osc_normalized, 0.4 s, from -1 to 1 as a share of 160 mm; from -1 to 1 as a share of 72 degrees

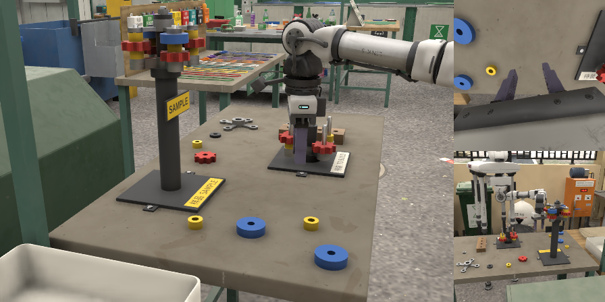R 780 91 953, 0 0 -100, -5 -100 0, 47. Base. Camera 903 983 1265, 2 -94 -33, -100 -2 0

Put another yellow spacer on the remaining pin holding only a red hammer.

[-0.055, 0.533, -0.190, 0.003, 0.003, 0.053, 0.14, 0.000, 0.000, 0.000]
